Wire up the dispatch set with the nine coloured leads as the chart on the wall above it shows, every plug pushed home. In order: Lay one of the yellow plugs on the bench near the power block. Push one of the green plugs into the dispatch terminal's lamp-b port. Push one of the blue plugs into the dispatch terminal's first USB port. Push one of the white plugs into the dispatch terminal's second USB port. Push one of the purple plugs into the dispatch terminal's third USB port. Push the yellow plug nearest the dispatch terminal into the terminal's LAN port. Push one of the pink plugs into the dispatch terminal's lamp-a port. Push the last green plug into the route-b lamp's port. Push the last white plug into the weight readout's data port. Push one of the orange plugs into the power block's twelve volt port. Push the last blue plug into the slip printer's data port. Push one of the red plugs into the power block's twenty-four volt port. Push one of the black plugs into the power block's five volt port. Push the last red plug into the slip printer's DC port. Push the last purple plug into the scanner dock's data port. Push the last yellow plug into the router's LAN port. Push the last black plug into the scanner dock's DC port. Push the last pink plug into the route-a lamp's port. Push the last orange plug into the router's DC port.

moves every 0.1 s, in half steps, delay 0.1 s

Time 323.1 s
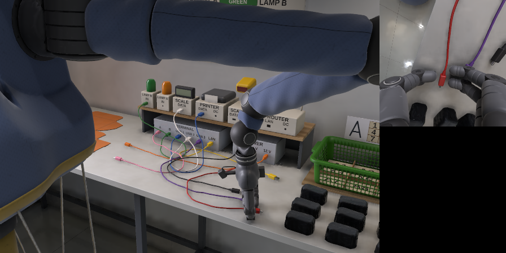C521 R548666504514599507514491599024t500476658i515522660m485523660e582528415

Rt500499501
R499500498500500500500
hold
Ri500501501
Rt500498501
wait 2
R502500499
R503498498500502500500t500503501i500497501m500496500
Rt500505501i500495501m500495500
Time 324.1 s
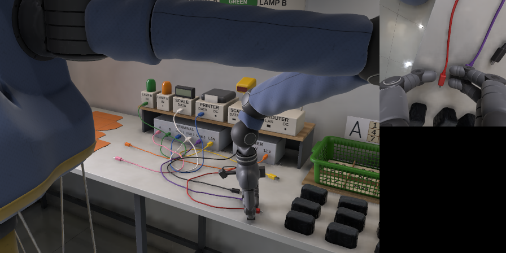C521 R548666504514599508514491599024t500476658i515523660m485522660e582528414

Rt500505500i500495500m500495500
Rt500504500i500494499m500495500
Rt500503500i500494500m500495500
R499500498t500503500i500495500m500495500
Rt500504500i500495500m500495500
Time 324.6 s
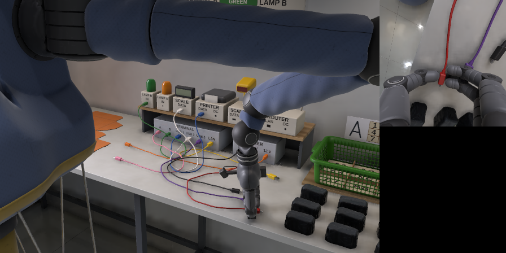C521 R548666504513599508514490598010t500482659i515515660m485515660e582528414

Rt500504500i500495500m500495500
Rt500499500i500495500m500500499
Rt500503498i500497499m500496498
Rt500509495i500493496m500492496
Rt500514492i500490494m500488494
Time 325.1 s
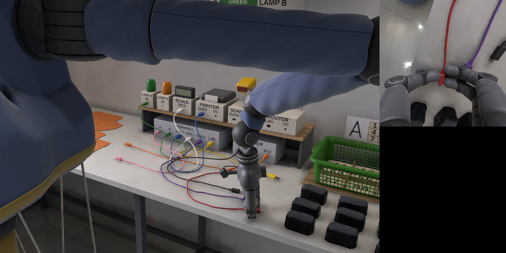C521 R548666504513599508514490598006t500483659i515511660m485513660e582528414

Rt500515491i500490494m500488494
hold
Rm500488494
hold
Ri500490495
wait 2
R497490500
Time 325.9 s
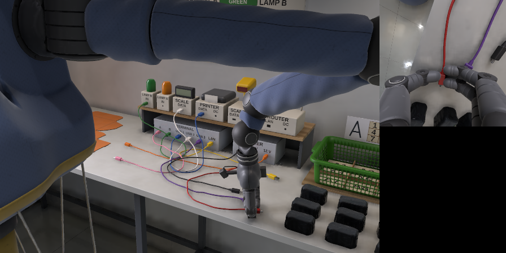C521 R548666504514599508514490599005t500484659i515510659m485512660e582528414

R497476500
R493454500
R486432505
R483416522499494498500
R482412540499484498500e508474521
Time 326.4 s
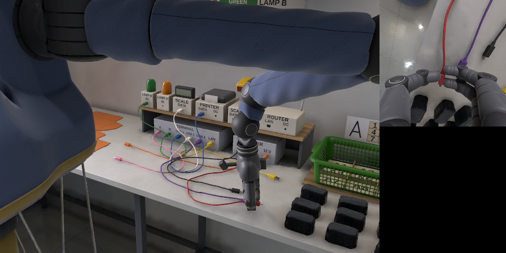C521 R547655505513599508514490599004t500484659i515510659m485512660e582526412

R474426564497474500500
R468440583497466500500
R464450591497464500500
R465452593500464500500
R466454590500464500500
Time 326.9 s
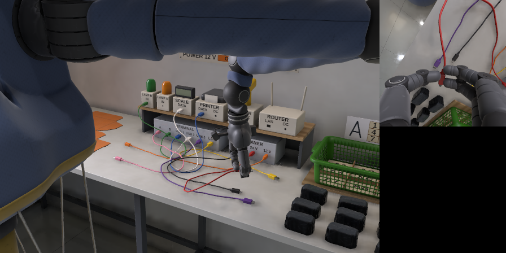C521 R540638525512599510486491599004t500484659i515510659m485512660e585519433

R465458589500464500500e503476581
R463462590501464502500e499478582
R463466590501462502500e497480576
R466468590500462500500e495482577
R467472589500464500500e490484580
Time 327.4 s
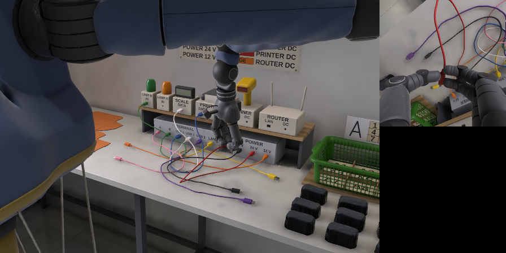C521 R530628549507599514453491588004t500484659i515510659m485512660e584513458

R464474589500464500500e490484576
R464476589502464499500e487490575
R464476591503464500500e482488576
R463478590501464502500e480486575
R465478589500462500500
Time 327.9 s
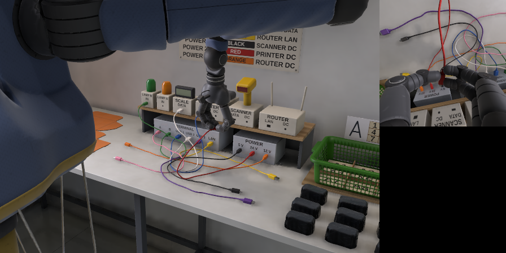C521 R521622574502599515427491567004t500484659i515510659m485512660e580508481

R466482587502464499500
R475498586503468500500
R487512582503474500500e478506559
R505522570
R519526555502496499500
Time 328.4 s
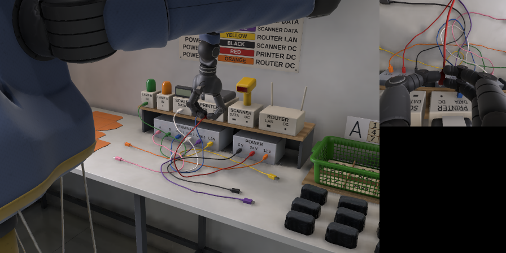C521 R516622598498599515410491543004t500484659i515510659m485512660e573507499

R521524537
R514514520
R507506510
R502502506
hold
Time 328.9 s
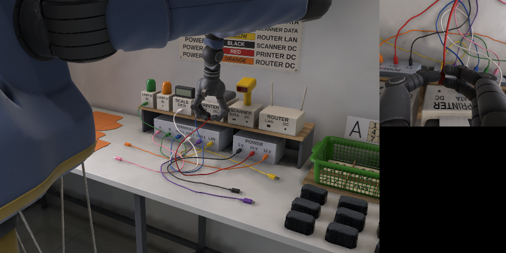C521 R520627606498599515410491543004t500484659i515510659m485512660e572510503

hold
hold
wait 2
R502496503
R504494509500502500500
R505494511
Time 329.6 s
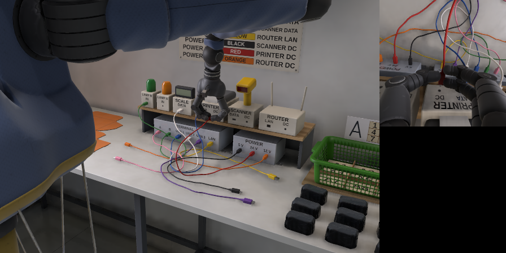C521 R521627607498599516410491543004t500484659i515510659m485512660e572510503

R504496509500502500500
R503498508
R502502506
R499504506
R498502504
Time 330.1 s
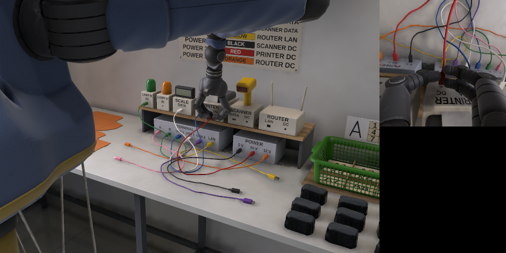C521 R522627609498599515411491544004t500484659i515510659m485512660e571511504

R500500503
R501498504
hold
R502496503
hold
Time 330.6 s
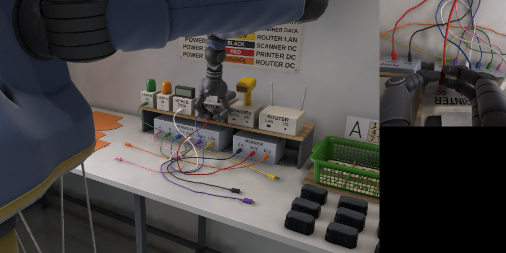C521 R522628610498599516411491544004t500484659i515510660m485512660e571511505

hold
hold
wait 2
R502498506
R505498511
R506496513
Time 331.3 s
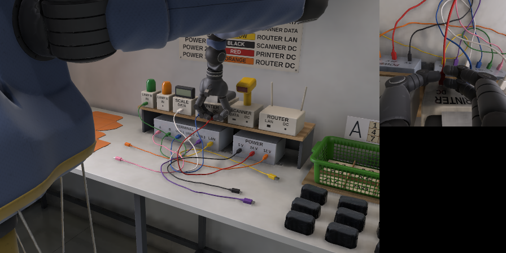C521 R523628611498599515411491544004t500484659i515510660m485512660e571511505

R506496513e496496508
R506498513
hold
hold
hold
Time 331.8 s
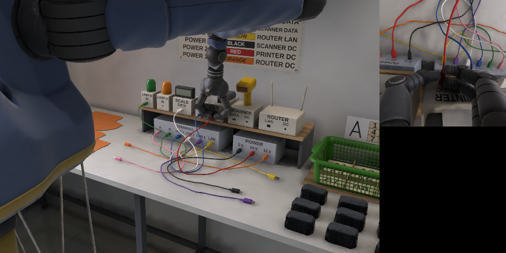C521 R523628612498599515411491544004t500484659i515510659m485512660e570510506

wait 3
R502496503
R499496498m500487494
Rt500510494i500495497m500492496
Rt500500498i500504499m500501498
Rt500494501i500510501m500508500
Rt500493501i500511501m500508500
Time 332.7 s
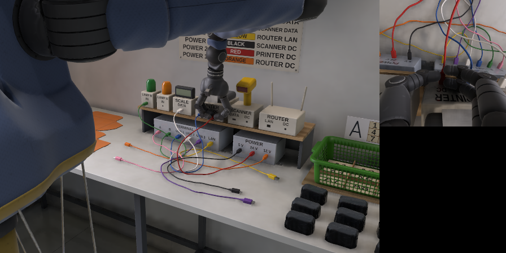C521 R523628612498599516411491544007t500484659i515512659m485514660e570510506

Rt500493500m500508500
Rt500497499i500503500m500503500
Rt500500499
R496494498
R491480491
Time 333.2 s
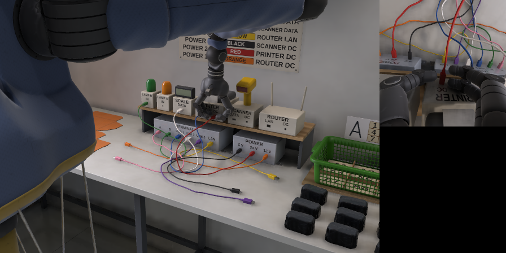C521 R524628612498599516411491544021t500477658i515521660m485521660e570510506

R486466480
R477462465
R471466455
R474474460
R482482474
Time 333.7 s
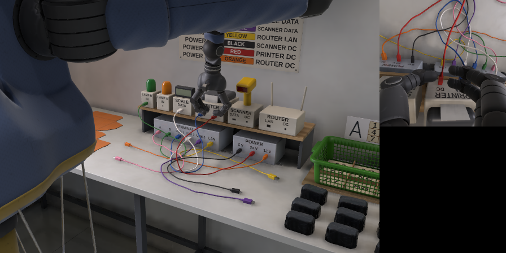C521 R519620604498599516411491544021t500478658i515521660m485521660e573507500

R488490486e503494493
R493494493
R495496496
hold
hold
